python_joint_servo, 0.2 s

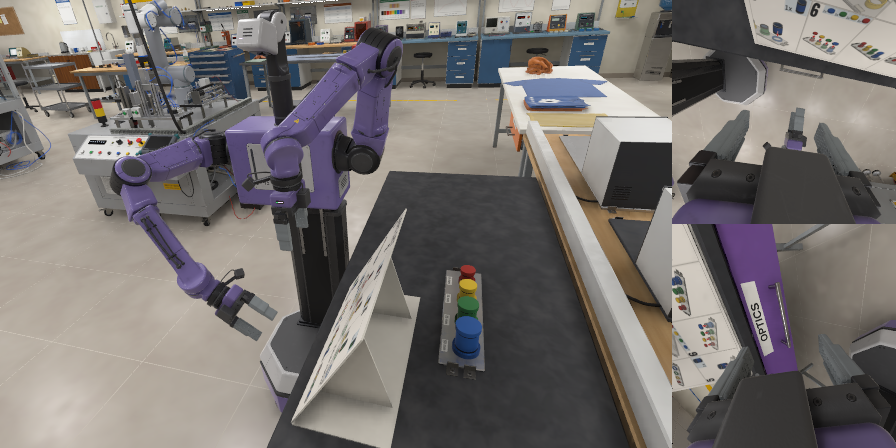R joints 97 23 44 96 29 -21 -28, 464 47 778, 1 82 -57, -1 -57 -82, 94. L joints 170 14 26 119 -1 -69 143, 400 142 1029, 0 0 -100, 100 0 0, 94. Torso joints 697. Base. Camera 1127 487 1502, -82 -27 -50, -27 96 -7
right.servo_j([1.697, 0.401, 0.769, 1.671, 0.512, -0.368, -0.494])
right.gripper.move(0.094)
left.servo_j([2.962, 0.244, 0.446, 2.084, -0.015, -1.205, 2.499])
left.gripper.move(0.094)
torso.move(0.697)
base.move(0.000, 0.000, 0.000)

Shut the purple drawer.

right.servo_j([1.723, 0.419, 0.755, 1.690, 0.511, -0.385, -0.482])
left.servo_j([2.964, 0.240, 0.452, 2.080, -0.006, -1.211, 2.502])
